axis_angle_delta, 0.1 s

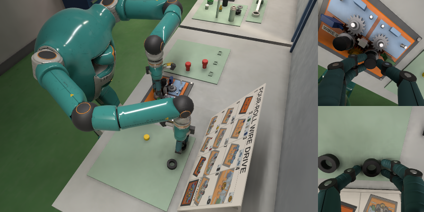R 624 -230 17, 1 1 -100, -10 99 1, 41, tips 0 -30 145, 12 29 147, -12 29 146. L 436 -33 76, -1 0 -100, 52 -85 -1, 17, tips 0 18 145, 12 -16 146, -12 -16 146. Base. Camera 768 -661 786, -31 57 -76, 91 41 -6

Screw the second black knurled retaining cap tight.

right position: 0.0 0.0 0.0; gripper: 4.1; thumb: 0.0 0.0 0.0; index: 0.0 0.0 0.0; middle: 0.0 0.0 0.0
left position: -0.1 0.0 0.0; rotation: 0.00 0.02 -1.00 28.0; gripper: 0.2; thumb: 0.0 -1.0 -0.4; index: 0.0 0.8 -0.3; middle: 0.0 0.7 -0.3
base: 0.0 0.0 0.0
